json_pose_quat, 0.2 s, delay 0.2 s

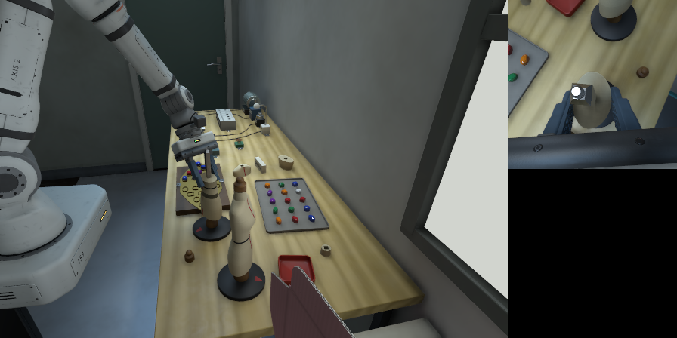R 460 116 168, 31 -43 -85, -81 -58 -1, 40. Base. Camera 490 -572 562, 12 88 -47, 99 -13 1
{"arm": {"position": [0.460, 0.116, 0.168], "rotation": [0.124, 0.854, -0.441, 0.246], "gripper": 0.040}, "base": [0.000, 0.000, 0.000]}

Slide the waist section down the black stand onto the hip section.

{"arm": {"position": [0.460, 0.116, 0.155], "rotation": [0.123, 0.854, -0.441, 0.246], "gripper": 0.033}}
